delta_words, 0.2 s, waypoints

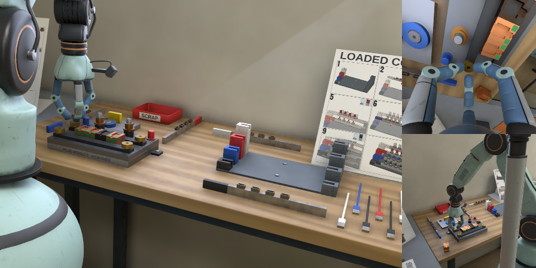R -286 314 1050, 0 100 1, -55 0 -83, 18, tips 0 -18 146, 14 8 145, -14 8 146. Base. Camera 381, 2 31 95, 100 -7 0

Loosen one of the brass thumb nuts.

R left 1 up 4 near 2 cw 27 open 11t500496500i505503501m495503500
